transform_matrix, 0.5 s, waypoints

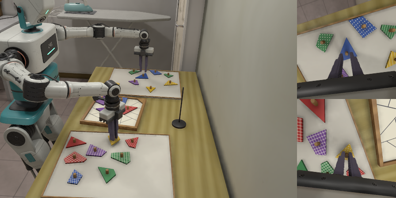R 513 -294 41, 1 0 -100, 50 87 0, 12. L 607 440 64, 0 0 -100, 99 -13 0, 24. Base. Camera 692 -1270 832, -2 86 -51, 100 5 4
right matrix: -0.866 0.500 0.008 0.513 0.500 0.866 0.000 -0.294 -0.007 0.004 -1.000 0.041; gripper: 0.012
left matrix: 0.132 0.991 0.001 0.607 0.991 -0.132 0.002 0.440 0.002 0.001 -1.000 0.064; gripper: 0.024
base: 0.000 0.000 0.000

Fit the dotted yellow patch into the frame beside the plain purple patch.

right matrix: -0.558 0.830 0.002 0.487 0.830 0.558 0.001 -0.252 0.000 0.003 -1.000 0.079; gripper: 0.000
left matrix: 0.130 0.991 0.004 0.606 0.991 -0.130 0.002 0.440 0.002 0.003 -1.000 0.064
